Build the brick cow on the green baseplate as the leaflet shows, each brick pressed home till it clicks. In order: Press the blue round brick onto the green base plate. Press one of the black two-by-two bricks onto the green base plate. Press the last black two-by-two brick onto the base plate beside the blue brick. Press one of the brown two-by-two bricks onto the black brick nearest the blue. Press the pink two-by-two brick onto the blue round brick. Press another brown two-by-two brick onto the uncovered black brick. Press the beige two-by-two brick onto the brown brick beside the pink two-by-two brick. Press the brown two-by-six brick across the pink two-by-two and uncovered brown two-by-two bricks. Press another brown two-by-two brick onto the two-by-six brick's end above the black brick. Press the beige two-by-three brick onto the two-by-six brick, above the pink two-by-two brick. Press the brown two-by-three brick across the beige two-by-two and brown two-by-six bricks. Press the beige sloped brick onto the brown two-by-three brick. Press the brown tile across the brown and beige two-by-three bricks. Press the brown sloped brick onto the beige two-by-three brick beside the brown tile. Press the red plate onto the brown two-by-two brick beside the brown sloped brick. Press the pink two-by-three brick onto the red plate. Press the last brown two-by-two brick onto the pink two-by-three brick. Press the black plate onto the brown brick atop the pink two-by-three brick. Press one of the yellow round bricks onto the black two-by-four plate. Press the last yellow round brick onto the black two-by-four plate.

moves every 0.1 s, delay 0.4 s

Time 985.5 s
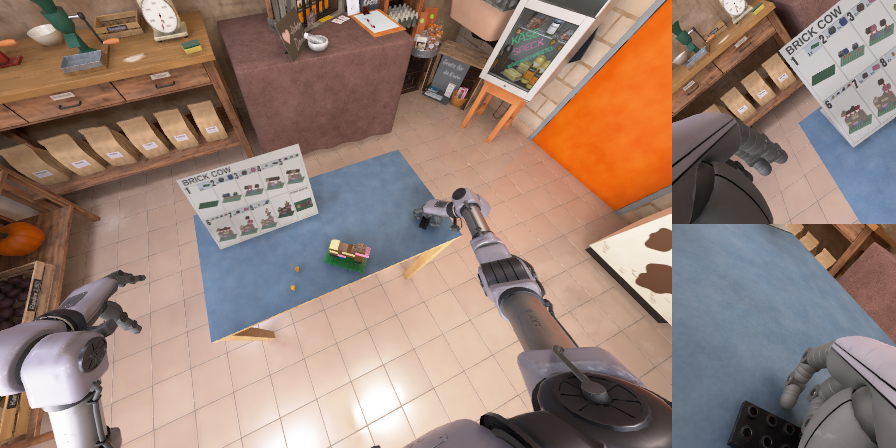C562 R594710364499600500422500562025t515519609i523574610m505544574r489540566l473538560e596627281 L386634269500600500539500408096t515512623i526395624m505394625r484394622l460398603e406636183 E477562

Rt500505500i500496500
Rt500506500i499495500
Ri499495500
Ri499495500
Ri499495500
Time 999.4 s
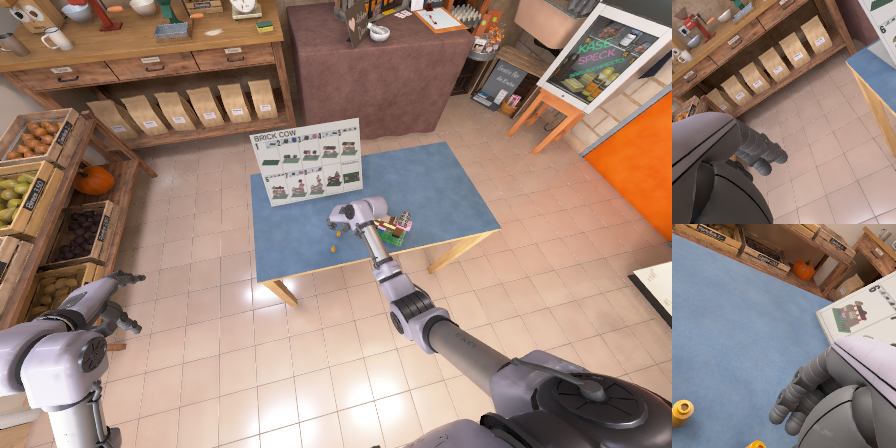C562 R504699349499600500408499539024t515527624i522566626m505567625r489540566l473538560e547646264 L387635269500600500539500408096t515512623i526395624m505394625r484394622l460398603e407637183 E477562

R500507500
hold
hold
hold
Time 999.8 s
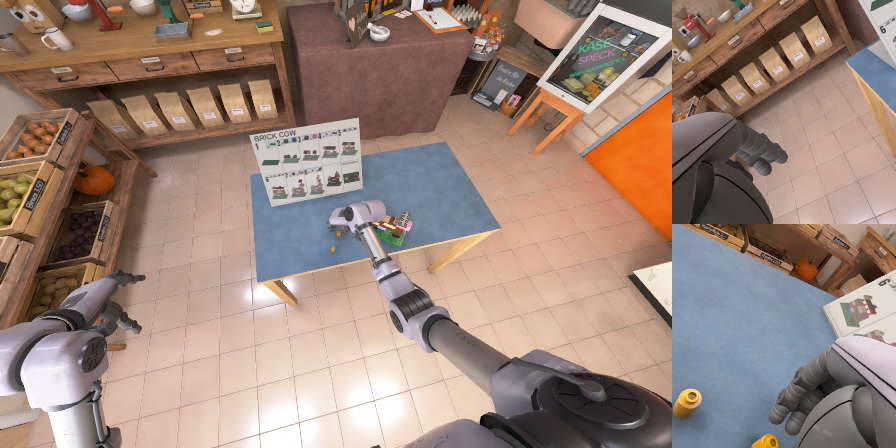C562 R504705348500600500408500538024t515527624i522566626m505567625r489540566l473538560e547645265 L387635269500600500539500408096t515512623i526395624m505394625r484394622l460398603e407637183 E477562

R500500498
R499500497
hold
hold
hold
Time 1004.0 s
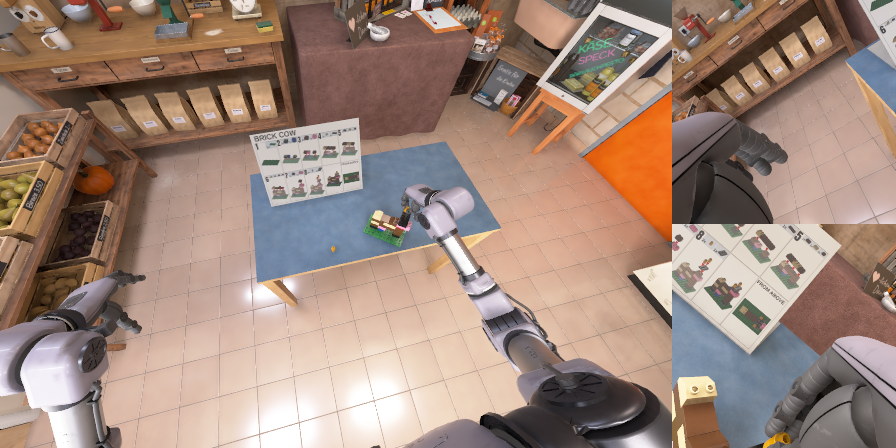C562 R564671355496600506467493594006t514536624i521555626m505558625r488543556l472541551e601643254 L387635269500600500539500408096t515512623i526395624m505394625r484394622l460398603e407637183 E477562

R500502500
R499501499
R501500499
R502500500
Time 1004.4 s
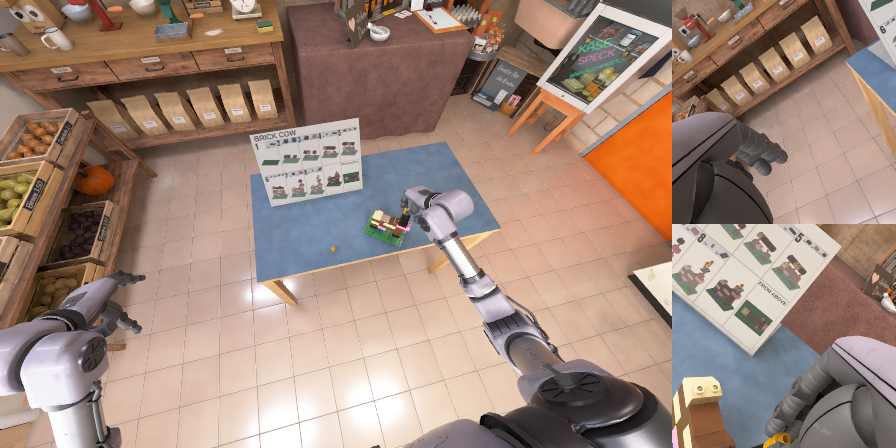C562 R563672354495600506467492594006t514536624i521555626m505558625r488543556l472541551e601643253 L387635269500600500539500408096t515512623i526395624m505394625r484394622l460398603e407637183 E477562

R501500501
R500500502
R499501501
R499501499
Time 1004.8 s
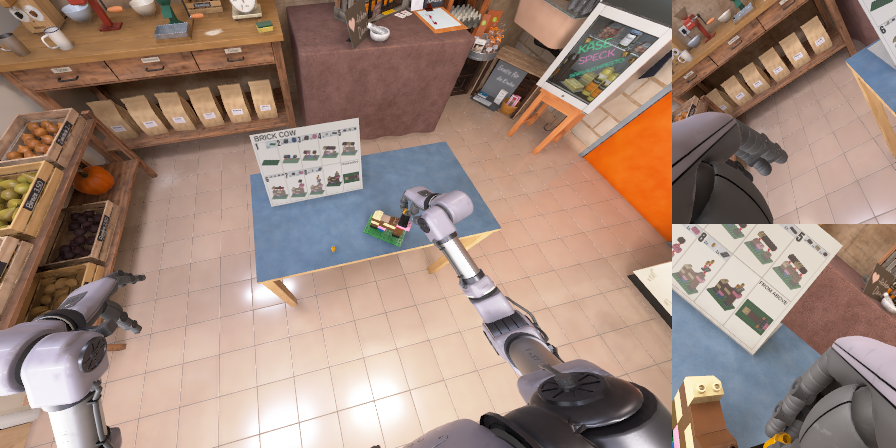C562 R563672354495600506467492594006t514536624i521555626m505558625r488543556l472541551e601643253 L387635269500600500539500408096t515512623i526395624m505394625r484394622l460398603e407637183 E477562

hold
R500502499
R500502500
hold
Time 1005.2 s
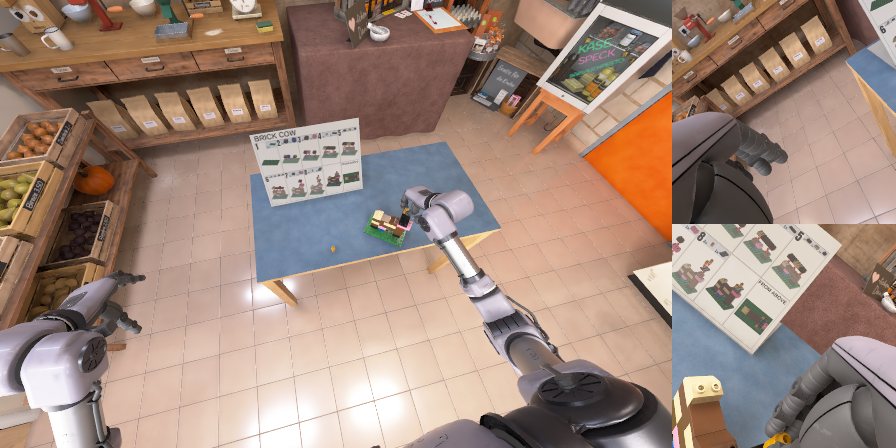C562 R563672354496600506467492594006t514536624i521555626m505558625r488543556l472541551e601643253 L387635269500600500539500408096t515512623i526395624m505394625r484394622l460398603e407637183 E477562

hold
R500503500
R500505500
hold
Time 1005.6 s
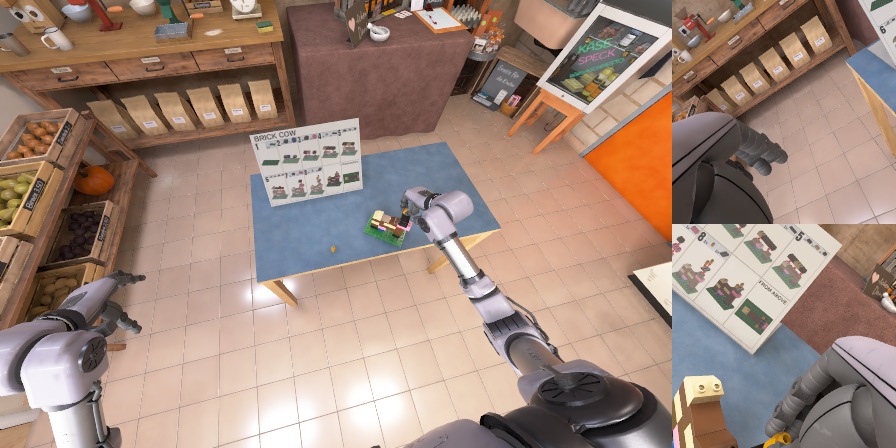C562 R563672354496600507467492594006t514536624i521555626m505558625r488543556l472541551e601643253 L387635269500600500539500408096t515512623i526395624m505394625r484394622l460398603e407637183 E477562

R500503500
hold
hold
R499504499
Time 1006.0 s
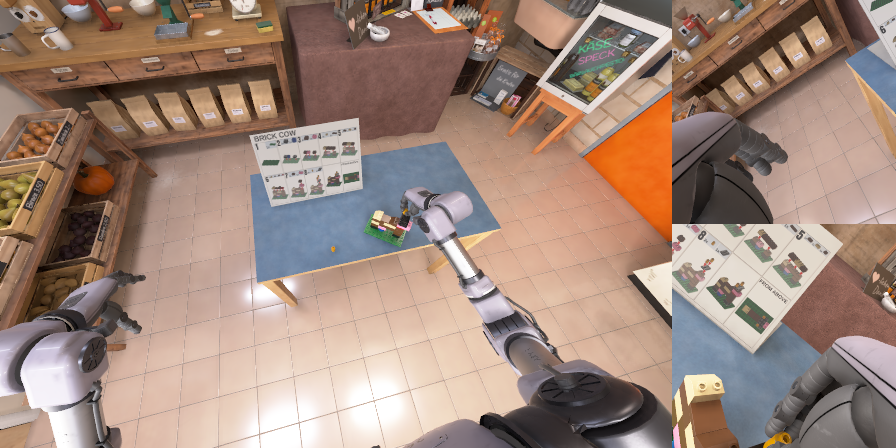C562 R563673354495600507467492594006t514536624i521555626m505558625r488543556l472541551e601643253 L387635269500600500539500408096t515512623i526395624m505394625r484394622l460398603e407637183 E477562

hold
Rt507532485
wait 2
R500503500t504517494i499491496m500492496
R500501500t499500500i500499500m500499500
Rt500499500i500501500m500501500
R500501500
R500499499t500500499i500501500m500501500
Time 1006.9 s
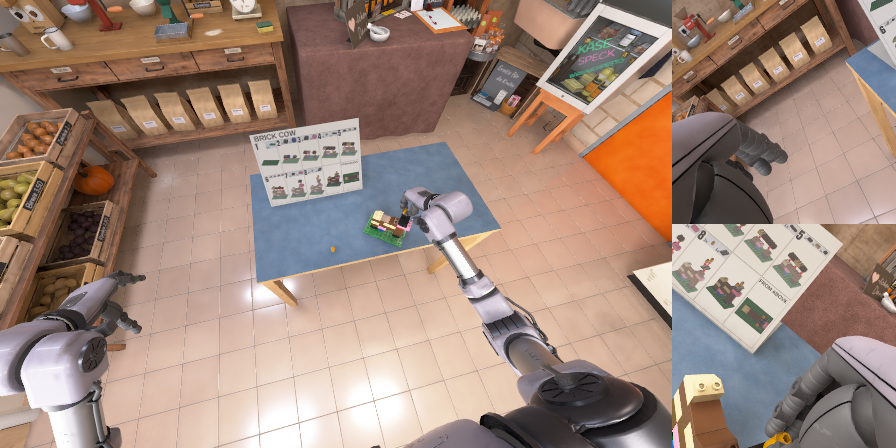C562 R563673354496600507467492594006t514536624i521555626m505558625r488543556l472541551e600643253 L387635269500600500539500408096t515512623i526395624m505394625r484394622l460398603e407637183 E477562

R500497499m500501500
R500492500t500496499i500505499m500505499
R500488500t501492500i501513499m500509499r500498505l500498504
R495488499i501512499m500509500r500497506l500499504
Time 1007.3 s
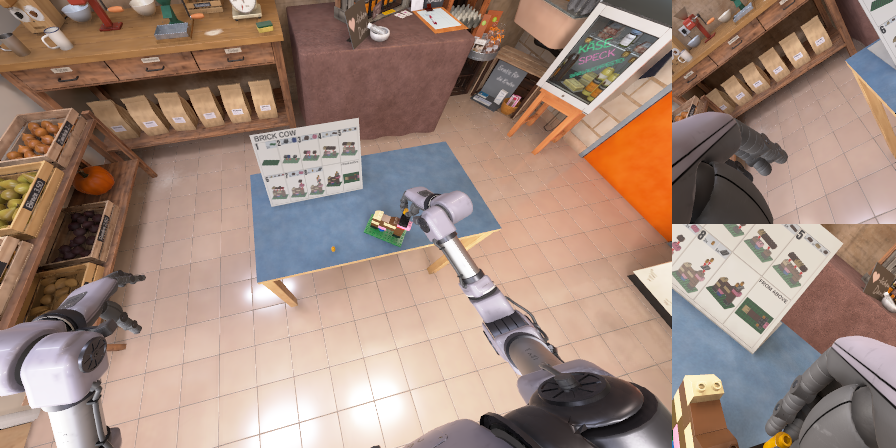C562 R563673354495600506467493594010t514533624i521557626m505560625r488543556l472541551e601643253 L387635269500600500539500408096t515512623i526395624m505394625r484394622l460398603e407637183 E477562

R488491496500499500500t501496501i501507500m500504501r500498508l500499504
R477499492500494500500i500501500m500499501l500499504
R468509489499488500500i500499500r500500504l500499504
R460517487499480500500i500499500l500499503
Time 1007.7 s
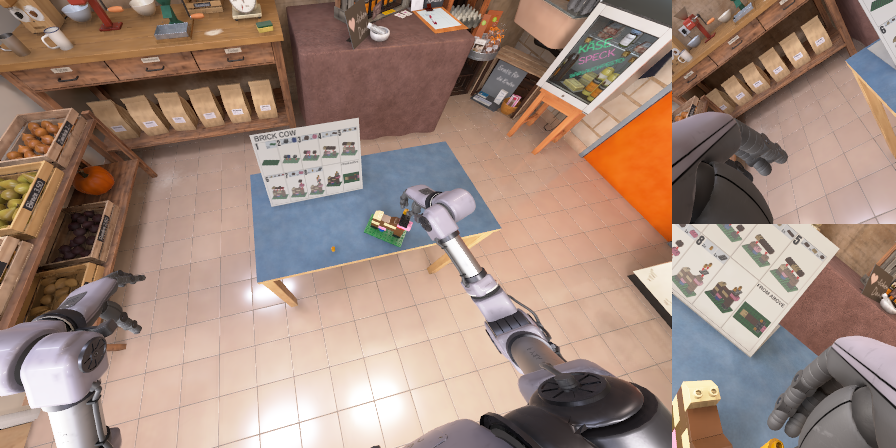C562 R563669354496600506467492594026t514527624i522567625m505568625r488541560l473539554e601643254 L387635269500600500539500408096t515512623i526395624m505394625r484394622l460398603e407637183 E477562

R456521486499473499500l500499502
R456523485499469499500
R458522486499467499500
R459522486499466499500
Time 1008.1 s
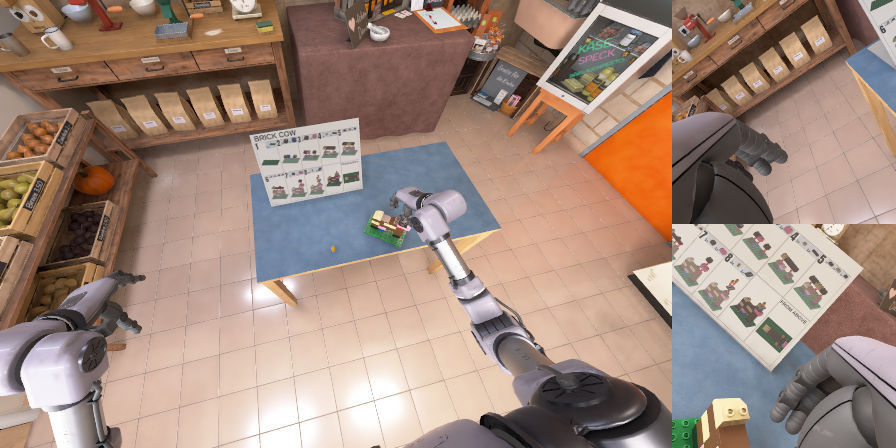C562 R550672350495600505452493587027t515526624i522568625m505567626r489540565l473538558e591647253 L387635269500600500539500408096t515512623i526395624m505394625r484394622l460398603e407637183 E477562

R460520487499466498500
R459521486500465498500
R458521486500465499500
R457522485500466499500
